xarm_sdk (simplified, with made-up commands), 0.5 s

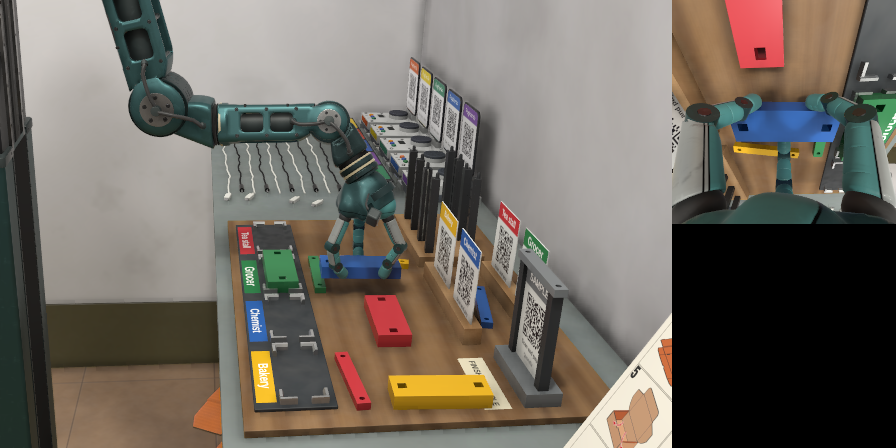R 475 -88 61, 0 0 -100, -83 56 0, 63, tips 0 -39 152, 33 19 152, -37 22 153. Base. Camera 202 -1348 633, 16 92 -36, 99 -16 5
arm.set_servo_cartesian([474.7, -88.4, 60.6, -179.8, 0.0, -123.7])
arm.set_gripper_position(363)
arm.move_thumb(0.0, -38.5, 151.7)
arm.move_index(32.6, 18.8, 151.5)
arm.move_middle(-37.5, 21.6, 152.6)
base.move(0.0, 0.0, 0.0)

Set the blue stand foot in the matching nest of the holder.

arm.set_servo_cartesian([423.1, -128.1, 83.0, -179.8, 0.0, -162.5])
arm.set_gripper_position(277)
arm.move_thumb(0.0, -28.7, 149.0)
arm.move_index(20.3, 11.8, 147.8)
arm.move_middle(-20.1, 11.0, 148.0)
